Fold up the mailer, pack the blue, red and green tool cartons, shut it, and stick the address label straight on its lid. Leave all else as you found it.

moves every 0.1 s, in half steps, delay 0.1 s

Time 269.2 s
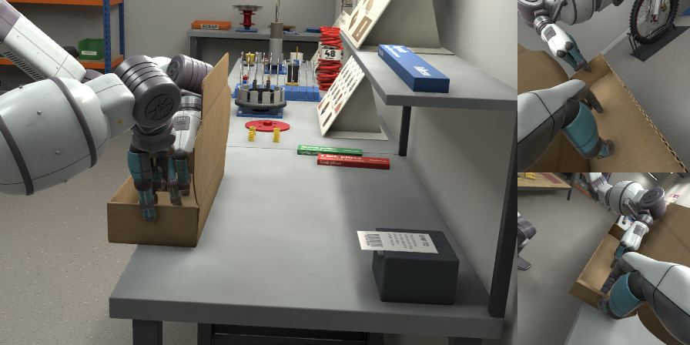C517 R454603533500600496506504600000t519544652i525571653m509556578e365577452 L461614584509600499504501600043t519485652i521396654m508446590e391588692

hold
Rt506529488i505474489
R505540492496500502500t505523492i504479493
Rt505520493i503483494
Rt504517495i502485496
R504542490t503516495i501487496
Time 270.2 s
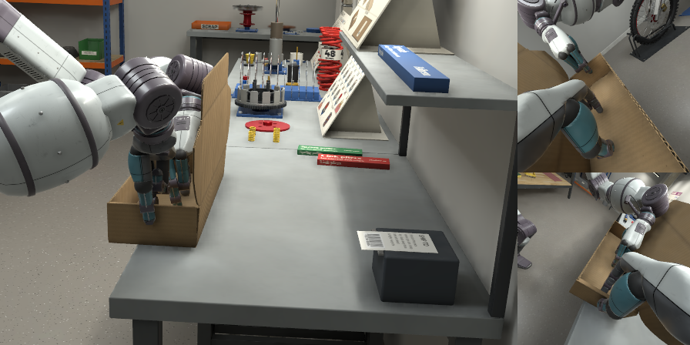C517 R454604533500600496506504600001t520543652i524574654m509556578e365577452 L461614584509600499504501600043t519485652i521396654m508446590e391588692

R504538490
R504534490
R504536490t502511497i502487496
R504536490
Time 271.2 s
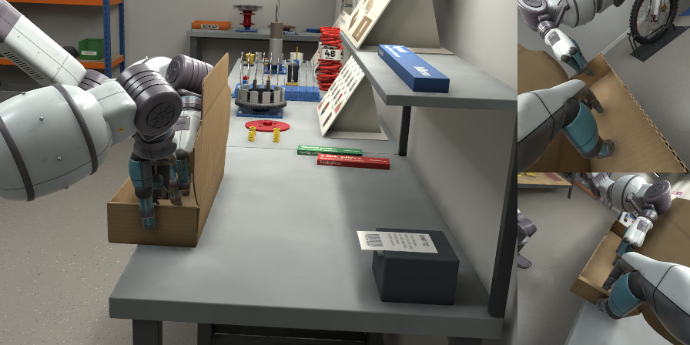C517 R454607533500600496506504600003t521543653i524578655m509556578e365578453 L461614584509600499504501600043t519485652i521396654m508446590e391588692

R504536490
R502536489
R502538489
R504538490
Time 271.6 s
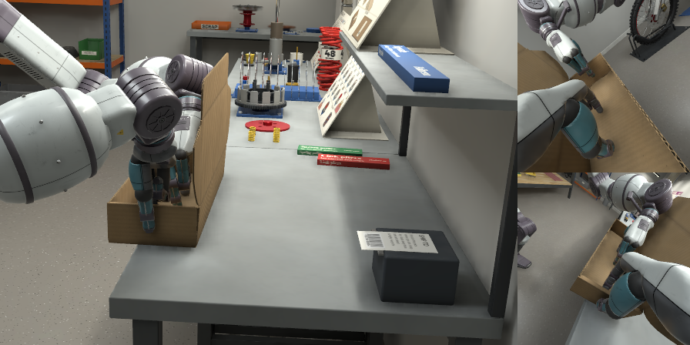C517 R454608533500600496506504600004t521543653i523579655m509556578e364578453 L461614584509600499504501600043t519485652i521396654m508446590e391588692

R504538490
hold
R502538489
R502538489
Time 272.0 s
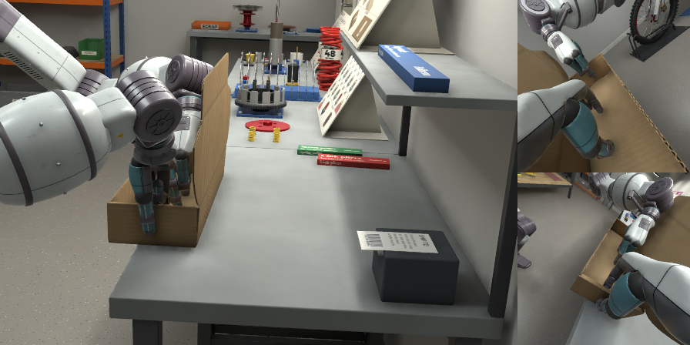C517 R454609533500600496506504600005t522542653i523579655m509556578e364579453 L461614584509600499504501600043t519485652i521396654m508446590e391588692

R502538489
R502536489
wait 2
R504512493499500502500t502521493i504474492m500499502
R504516490496500502500t504533486i507462485
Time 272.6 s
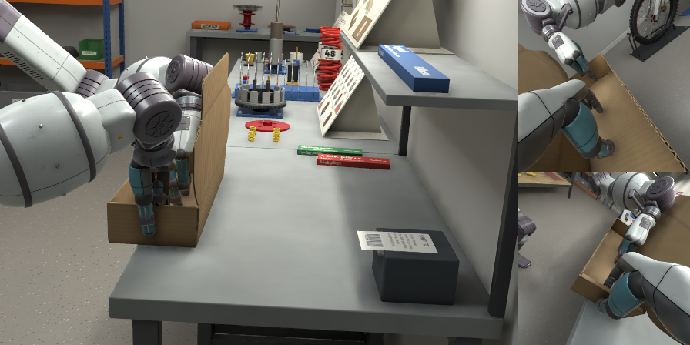C517 R454610534500600496506504600006t521542653i523580655m509556578e364579453 L461614584509600499504501600043t519485652i521396654m508446590e391588692

R504512490t505536485i508459483m500500501
R503504492
R503496492
R503490495t504535484
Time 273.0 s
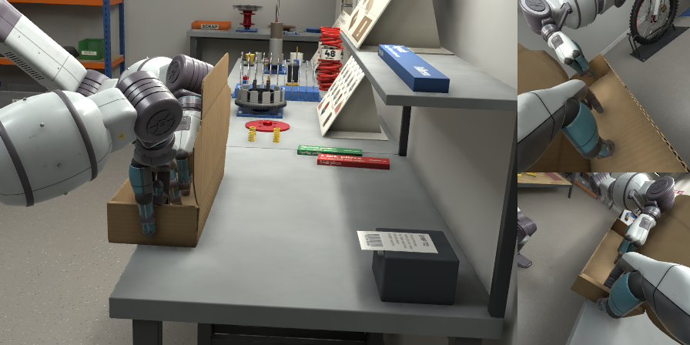C517 R454609533500600496506504600002t522544653i524576655m509556578e364579453 L461614583508600499504501600043t520485652i521397654m508446590e391588692

R502488494502500501500i506466484m500499501
R503490492506500502500t504537483i505473487
R503488492507500500500
R503488492507502500500
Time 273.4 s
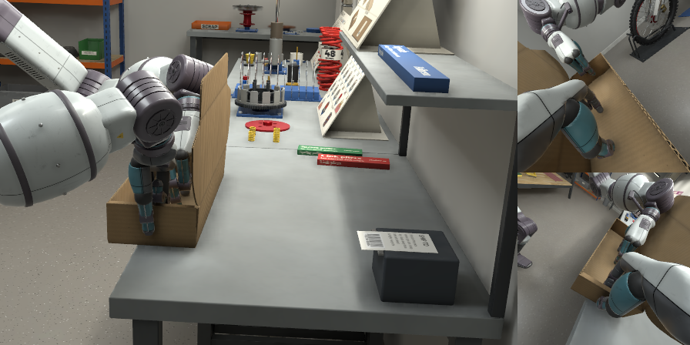C517 R454609532500600497506503600000t522546653i526569654m509557578e364579452 L461614583508600499504501600043t520485652i522396654m508446590e391588692

R503488492509502501500i505470485
R503490492509500501500
R504490490510500499500
R503488492510500499500
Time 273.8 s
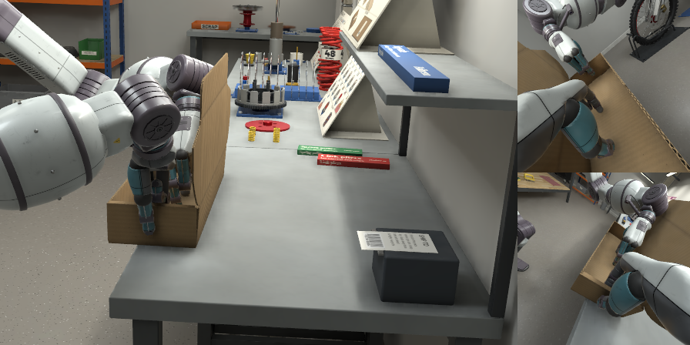C517 R454609532500600501506499600000t522547653i525570654m509557578e362579452 L461614583508600499504501600043t520484652i522395654m508446590e391588692

R503488492t506534483
hold
hold
hold
R503486495507500500500
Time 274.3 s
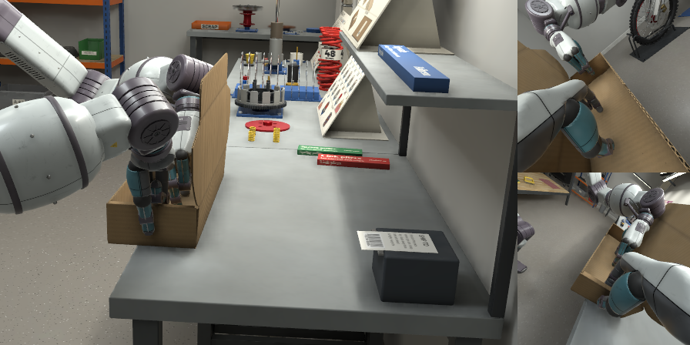C517 R454609531501600504506496600000t522547652i525570654m509557578e361579451 L461614583508600499504501600041t520483652i521395654m508446590e391588692

R503482495512500500500
R503478492516502501500
R503478492516502501500
R504478493514500500500
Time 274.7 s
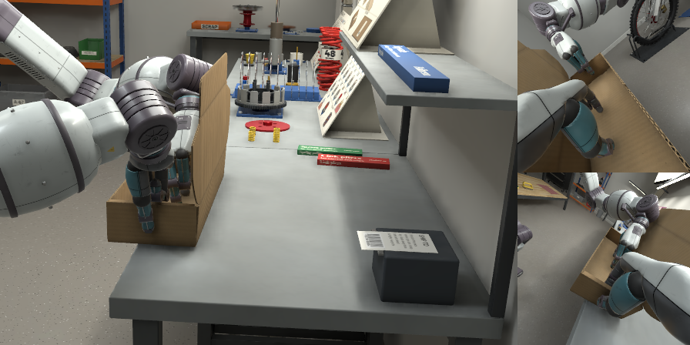C517 R454607531501599511506489599000t522548652i524571654m509556579e359580451 L461614583508600498504501600041t520483652i521396654m508446590e391588692

R505480496514500500500
R504478498514500500500
R502480497513500499500
R502484497510500499500
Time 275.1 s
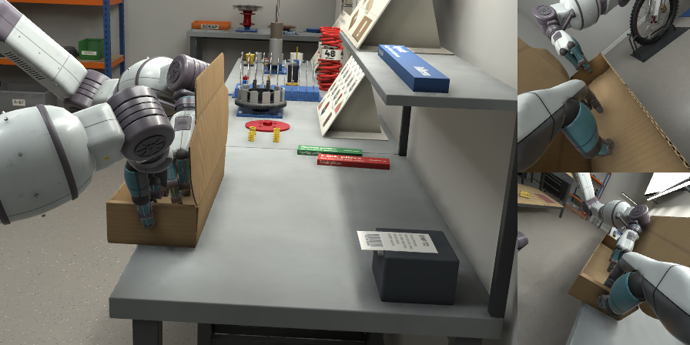C517 R454605530501598519506481598000t523549652i524571654m509556579e357581451 L461614583508600498504501600041t520483652i521396654m508446590e391588692

R503488499
hold
R502494501500500500500
R502494501
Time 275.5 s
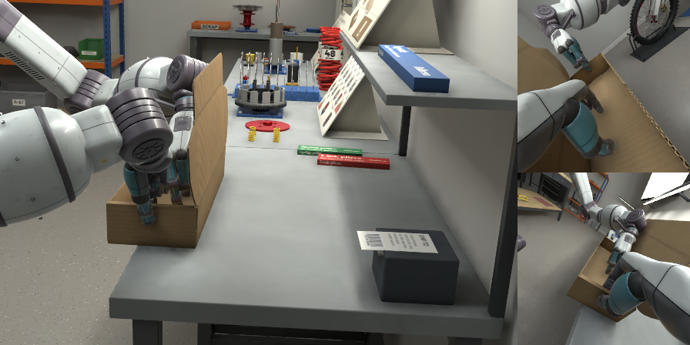C517 R454604530501598522506478597000t523550651i524571654m509556579e356581451 L461614583508600498504501600041t520483652i521397654m508446590e391588692

hold
hold
hold
hold
hold
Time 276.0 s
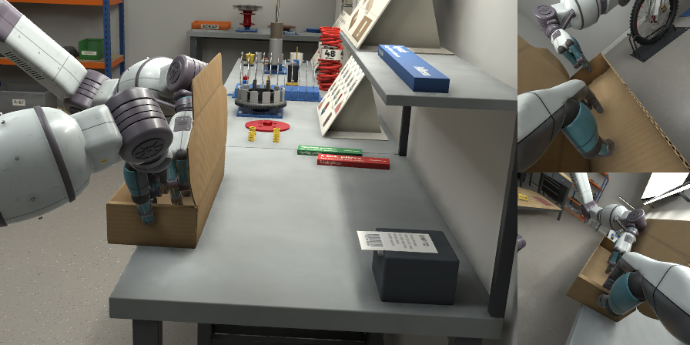C517 R454604530501598522506478597000t523550651i525570654m509556579e356581451 L461614583508600498504501600041t519483652i521397654m508446590e391588692

R502498501493500500500
R502502504485500502500t504529486
R501504506482500503500
R502508504482500503500
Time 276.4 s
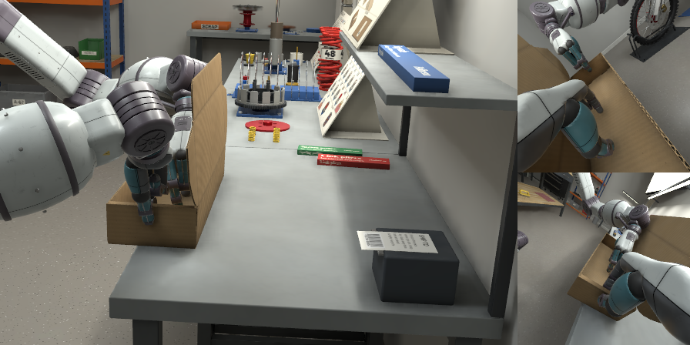C517 R454604531501599514506486599000t523551651i525569654m509556579e359580451 L461614583508600498504501600041t519483652i521397654m508446590e391588692

R502512504480500502500
R502516504479500503500
R502522504479500503500
R502524504482500503500
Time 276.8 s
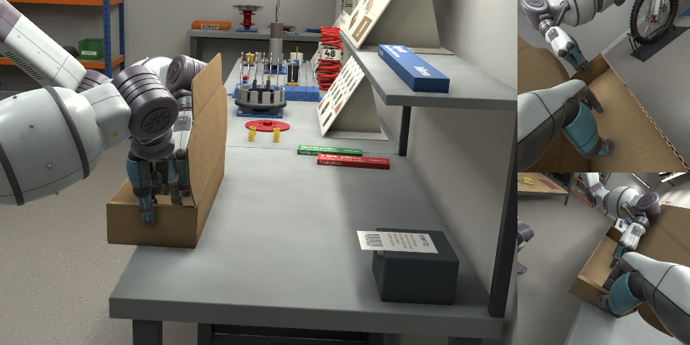C517 R454604531500600502507498600000t523550651i525570654m509556579e362578451 L461614583509600498504501600041t519483652i521397654m508446590e391588692

R502524501487498501500t503530486i506468484
hold
R501526498496500502500
hold
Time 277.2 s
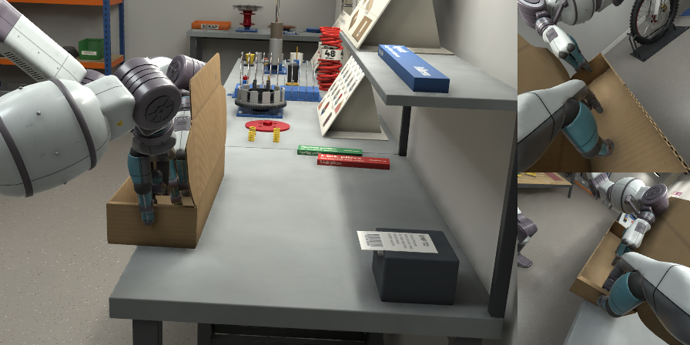C517 R454604531500600495506505600000t523548652i525569654m509556579e365577451 L461614583509600499504501600041t519483652i521397654m508446590e391588692

hold
Rt503530486i505470485
R502532497t502523490i504476489
R502536497t501517494i503483493
R502540497t500514495i502486495
R502540497t500511496i501489496
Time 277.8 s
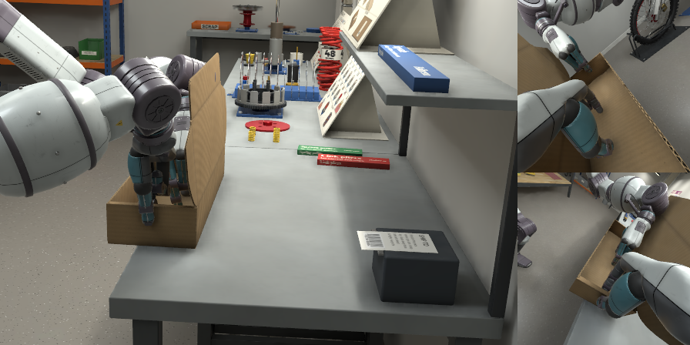C517 R454605531500600495507505600000t523546652i526570654m509556579e365577451 L461614583509600499504501600041t518483652i521397654m508446590e391588692

R502532497t500510497i500490497
R502530497t501508498i501491498
R502532497i501492497
R502530497t501506498i502492497
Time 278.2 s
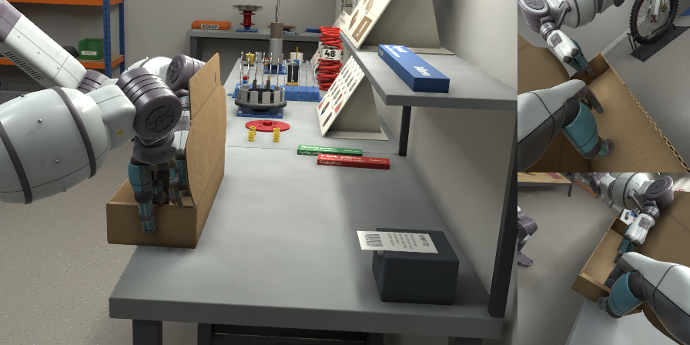C517 R454609531500600495506505600000t522546652i524571654m509556578e364578452 L461614583509600499504501600041t519483652i521397654m508446590e391588692

R502530497i501493498
R502534497t500506498
R500536496
R500538496i501495498
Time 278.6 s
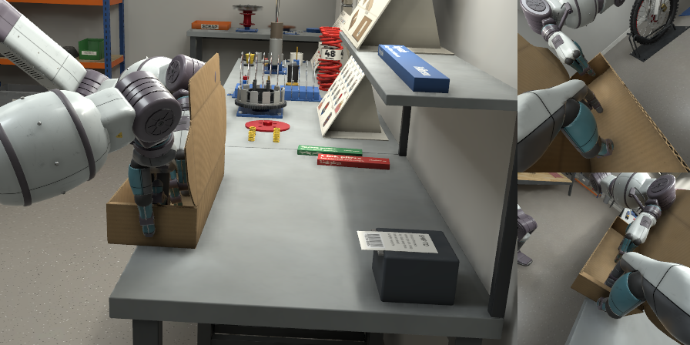C517 R454610532501600494506506600000t522545652i524570654m509557575e364578452 L461614583509600499504501600041t519483652i521396654m508446590e391588692

hold
hold
R500534493t500507499
hold
R506506499500500500500
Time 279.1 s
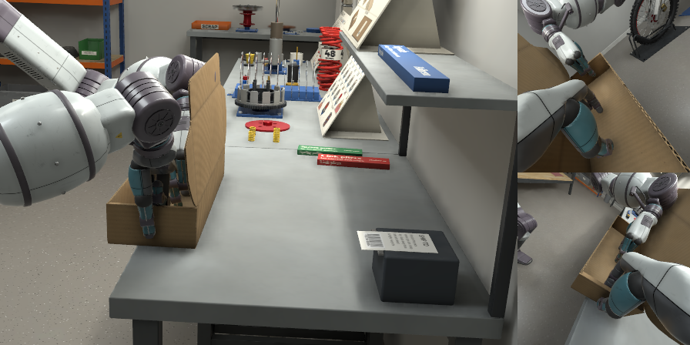C517 R454610532501600494506506600000t522544653i525570653m509556575e364578452 L461614583509600499504501600041t518483652i521396654m508446590e391588692

hold
hold
hold
hold
R503502499500500500500
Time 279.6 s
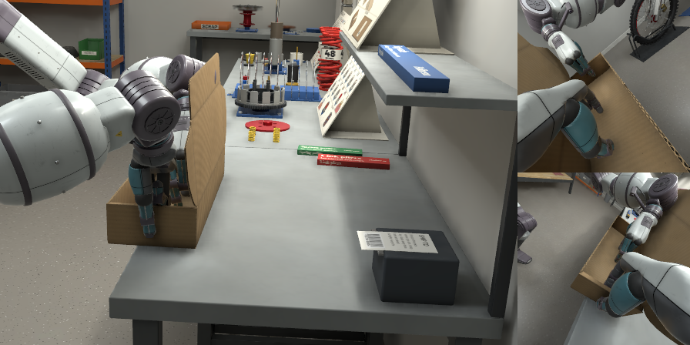C517 R455610532502600493506506600000t522544653i525570654m509556577e364578452 L461614583509600499504501600041t519483652i521397654m508446590e391588692

hold
R504504500
hold
R503502499
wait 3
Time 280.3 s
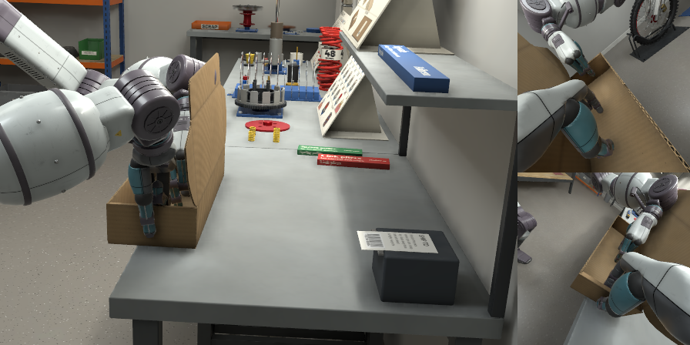C517 R455610532502600493506506600000t522545653i525570654m509556578e364578452 L461614583509600499504501600041t519483652i521397654m508446590e391588692

Rt500506498 L500504504
R503500499t500502499i500498499 L501484506498500499500m500500501
R501490498503500507500t500499500i500501500 L508476503498500492500t502503501i500500501
R496474495 L512478500497502482500m500500502
R496450495 L514490500499502476500t501505501i500496500
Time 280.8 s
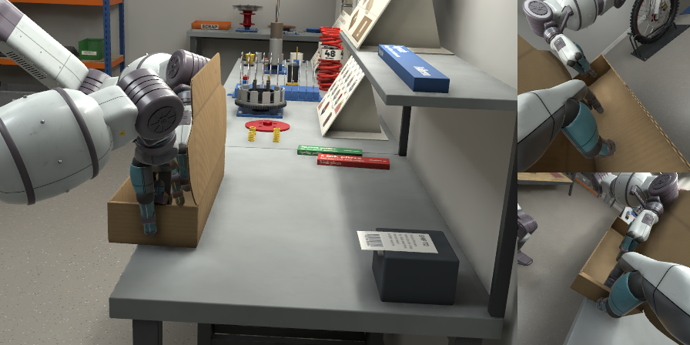C517 R455608532500600495506505600000t522543653i525572654m509556578e364578452 L462611584512599498504501600044t521486653i522397655m508446591e392587693

R497432498 L515494498498502473500t500502500i500499499
R498426499500504500500t500499500i500501500 L517496496498502473500t500504500i500496500
R496430495500508500500t500498500 L518498497498500473500t500502500i500498500
R487444487502520501500t500493500i499506500m500500502 L520498498499500476500t500505500i500495500
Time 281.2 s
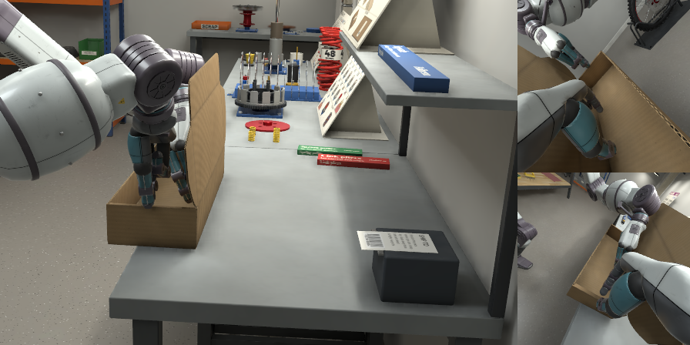C517 R454594531500600495508505600001t522543653i525572654m509556578e367574450 L467609583531595497506501600049t521490653i521394655m508446593e389587695

R477454481504530500500t500497500i499504501m500499509 L523498498498500480500t500508500i500493500
R473462476504536500500t500496500i499507501m500500507 L530500498t500510500i500490500
R474462474504538498500m500500504 L539502499t500508500
R476464475504538498500t500495500i499507500m500498505 L546502498
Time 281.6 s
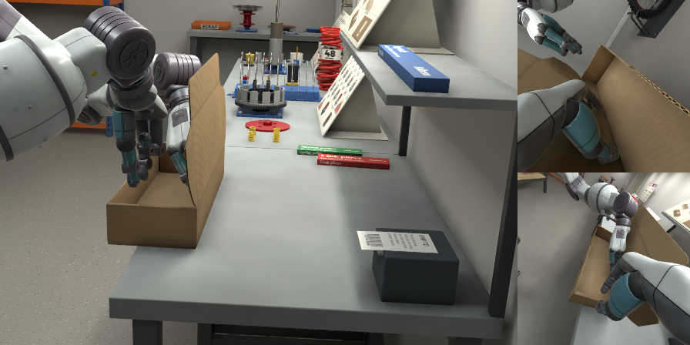C517 R450584527499600497529503596009t522538653i524579655m509555586e362570445 L473609583541591496506501600063t521499653i521384655m508446593e388588695

R475464477503536499500t500498500i500502500 L550502499
R476458482503536499500t500496500i499504500m499499504 L552500497501498498500
R478454486503538499500t500494500i499506500m499501502 L553500498
R481450493503538499500t500491500i499509500m500501502 L553500498
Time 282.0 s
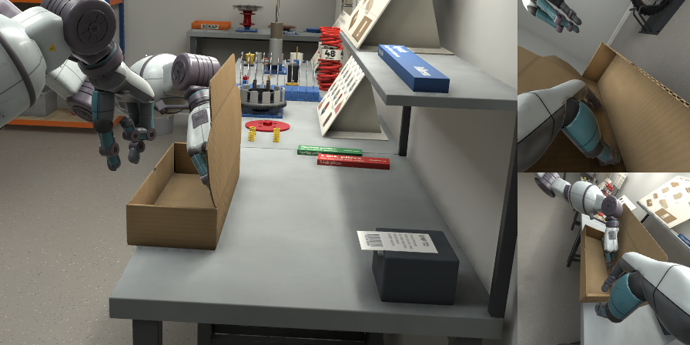C517 R445576522499600499554501584014t521534653i523584655m509553591e352565437 L483609582541591497505501600067t522502653i522383655m508446593e393586691

R483446496501536498500t500489500i499510500m500501502 L543500499500498500500
R484442499498536499500t500490500i499508500 L509492501
R486442500500538500500 L472482503t500499500i500501500
R485440502500538500500t500497500 L449466513t500497500i500504500
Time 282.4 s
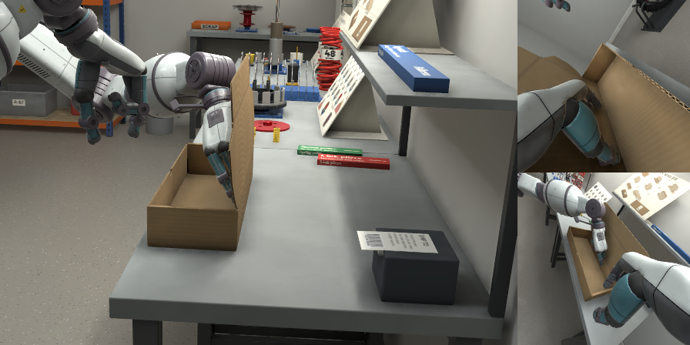C517 R441564522500600500575500567033t521521653i522596655m508554593e349560433 L489608582541591497504501600067t522502653i522383655m508446593e397584688

R483440501500536500500 L446448525t500489501i500512501m500500497
R485440502500536500500 L447428535t500499500i500501500m500499500
R486442503500538500500 L449420543t500498500i500500499
R486442503499538502500 L453420555500498504500i500501500
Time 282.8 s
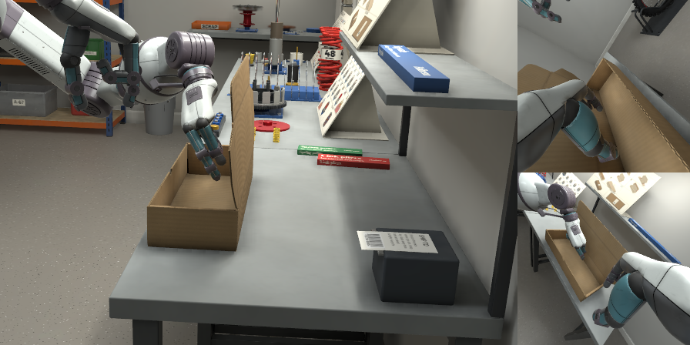C517 R438552522500600501590500544035t521520653i522596655m508554593e352555432 L477596588542591497504501600059t522497654i522389655m508446592e393583696

R485442502499536502500 L459428569499498509500t500489500i500512500m500500498
R485440502497536501500e543452496 L467444586499496513500t500500499i500502500m500500501
R487444501498534499500e535430489 L474458600498494518500t500499499i500501499
R493464500498522499500e521446492 L477464606499492521500t500499500
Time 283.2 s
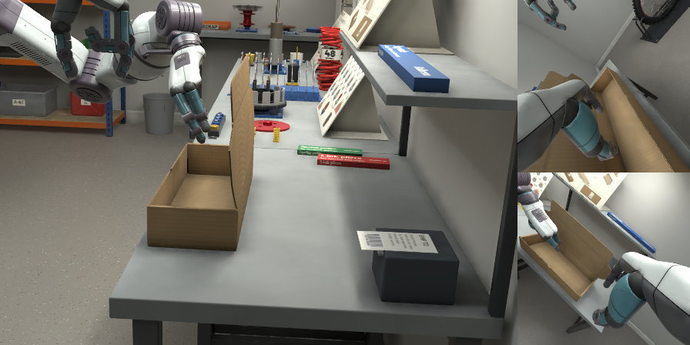C517 R435539522500600500598500518035t521520653i522596655m508554593e361549433 L469583603537593498502502600052t522493653i522394655m508445592e390576708

R497486501499508502500e509480496 L479464608500494522500t500493500i500508500m500500499
L480466606500494522500t500498500i500502500m500501500
L479468608499492521500t500497500i500503500
L480468610499492521500i500502500
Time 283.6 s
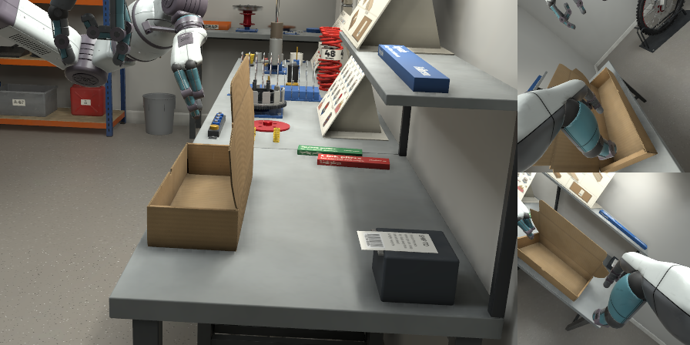C517 R434536522500600500599500512035t521520653i522596655m508554593e363542432 L464576625524597499496502600047t522489653i522397654m508446593e382568722

L480466610500492522500t500491500i501510500m500500497
L480466610500494522500t500499500i500501500m500499500
L479466608499494521500t500498500i500502500
L479466608499492521500t499497500i499500500
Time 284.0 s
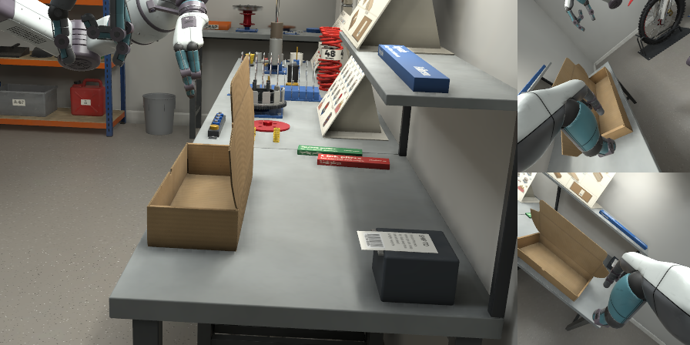C517 R434536522500600500599500512035t521520653i522596655m508554593e363542432 L459569648510599499491502600040t522485653i522402654m508446592e373559734

L479468603502492520500t500492499i500508499m500500499
L488480568501496513500t501482498i502518498m500501496
L496492526t500499500i500499500m500501500
L501500503501500503500i499493501m500500502
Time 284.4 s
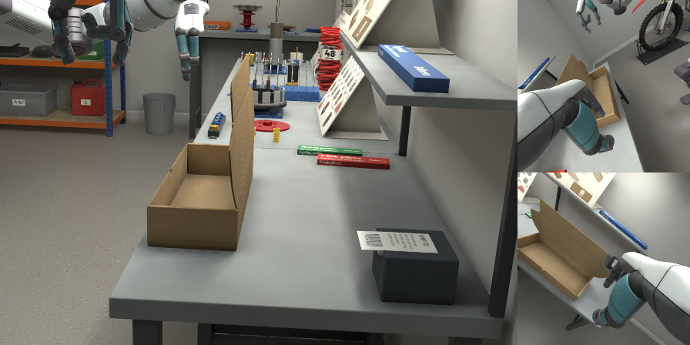C517 R434536522500600500599500512035t521520653i522596655m508554593e363542432 L454564665500600498487502599022t522473652i523414653m508446590e366551742

R501502498
hold
L500500500
L497500501
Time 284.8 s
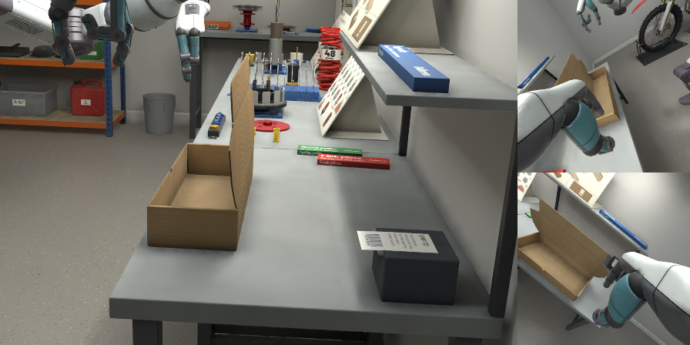C517 R434536522500600500599501512035t521520653i522596655m508554593e363542432 L455564664499600499487501599034t521480653i522404655m508446593e366551742

R499500502 L497500501
hold
hold
hold
B504500500
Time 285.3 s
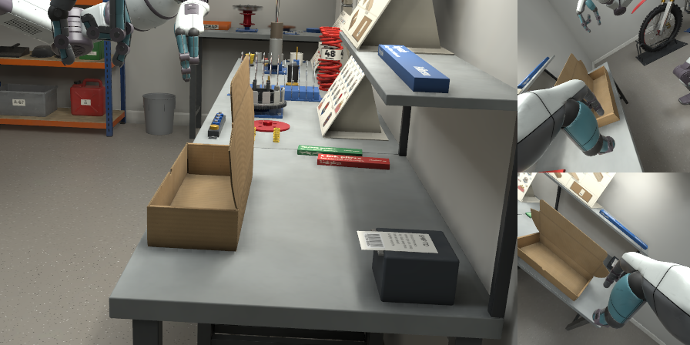C517 R434536522500600500599501512035t521520653i522596655m508554593e364542432 L454564665499600499487501599034t521480653i522404655m508446593e366551742

B516501499
B530502499
B537503499
L512508500 B532503499
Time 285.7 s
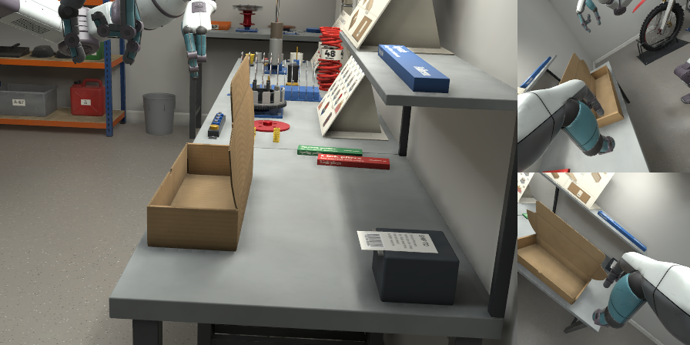C517 R441536522500600500599500512035t521520653i522596655m508554593e369542432 L461563664500600499487501599034t521480653i522404655m508446593e372551742

B516502500
hold
hold
hold
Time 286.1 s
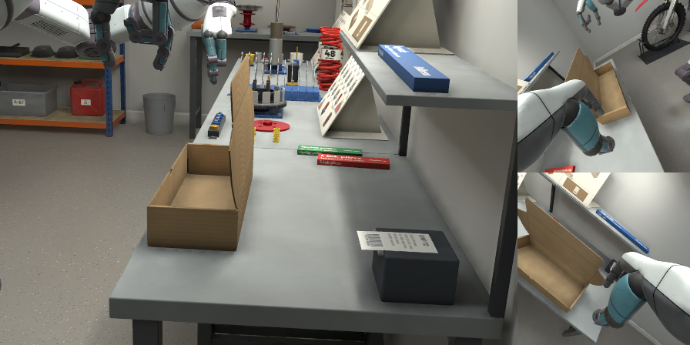C517 R449536523499600500599501512035t521520653i522597655m508554593e378542432 L469564665499600498487501599034t521480653i522404655m508446593e381551742

hold
hold
hold
hold
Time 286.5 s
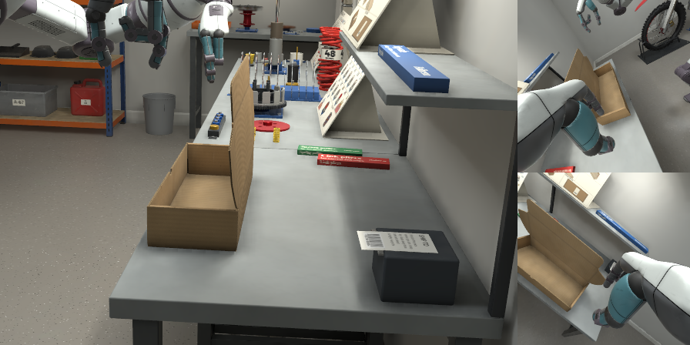C517 R449537523499600500599501512035t521520653i522597655m508554593e377542432 L469564665499600499487501599034t521480653i522404655m508446593e380551742

hold
hold
hold
Rt500499500i500501500m500500501
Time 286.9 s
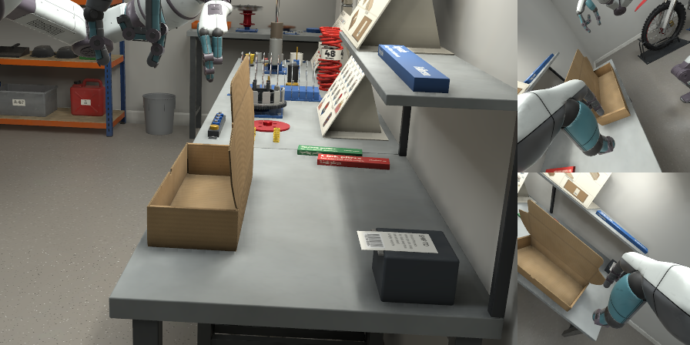C517 R448536523500600500599500512035t521520653i522597655m508554593e377542432 L468563665499600499487501599034t521480653i522404655m508446593e380551742

Rt500492501i501510501m499501513
Rt500480502i501521501m498512538
Rt501475500i504526499m498547555
Rt500476497i506518499m498571544
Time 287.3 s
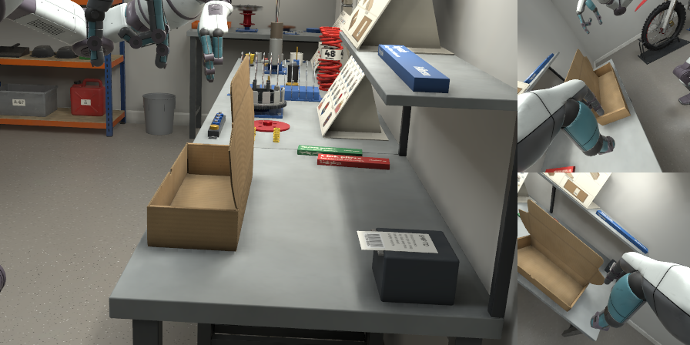C517 R448536523500600500599500512061t521505655i522613656m507560622e377542432 L468563665499600499487501599034t521480653i522404655m508446593e380551742

Ri507512498m499560520
Rm500528502
Rm500510499
hold
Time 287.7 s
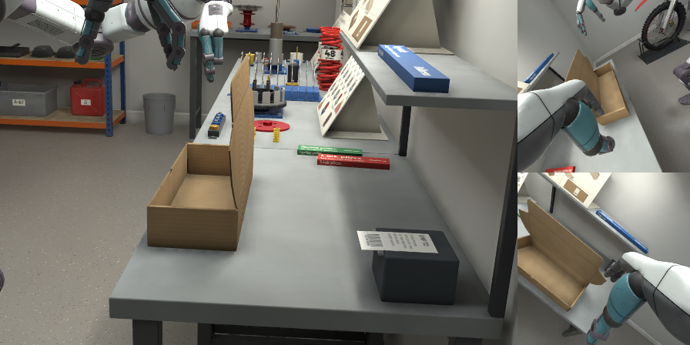C517 R448536523500600500599501512119t521487652i530628654m506626655e377542432 L468563665499600499487501599034t521480653i522404655m508446593e380551742

hold
hold
hold
R543488504500502500500t500502501i500499500m500497500e527478506 L540524516499504490500t500501500i500499500
R586478507501504498500t500505501i500498500m500498500e557476522 L579550532501508479500
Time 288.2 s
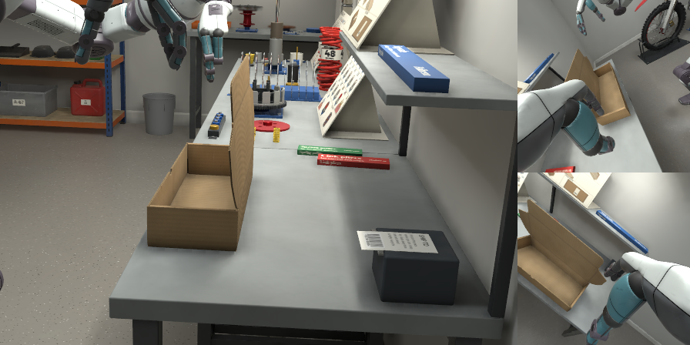C517 R450535523500600500599500511119t521487652i530627654m505629654e379541433 L471565666502600498488502599035t521480653i522404655m508446593e381552742

R605476510501506498500t500504501i500497500m500495500e572488536 L596564540501508477500i500499500
R601484512499504497500i500502499m500498500 L592562537501508477500t500501500i500499500
R593484510499504497500t501505501i500501499m500498500 L586554536501508477500i500499500
R592484509499504497500t501502500i500505498m500498500 L585552535503508476500t500502500i500498500
